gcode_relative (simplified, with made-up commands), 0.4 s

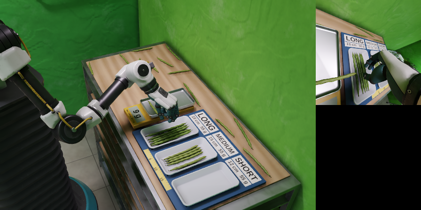R 420 -489 96, -8 -5 -100, 51 -86 0, 16, tips 15 31 124, 24 62 125, 6 62 126, -9 40 66, -22 39 59. Base. Camera -278 -1133 966, 54 54 -65, 70 -71 0

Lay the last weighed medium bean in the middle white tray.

G91 G1 X23.7 Y71.7 Z7.4 A-1.7 B2.3 C26.7 S16.3
